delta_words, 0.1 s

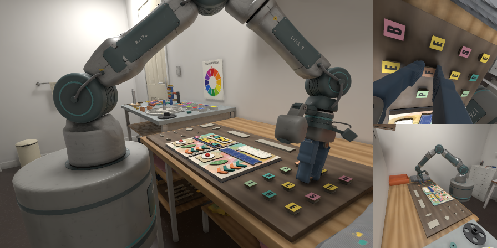R 292 287 512, -25 96 -13, -84 -28 -46, 24. Camera 319, -2 23 97, 100 7 0

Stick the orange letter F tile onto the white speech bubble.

R right 2 up 3 away 1 close 4
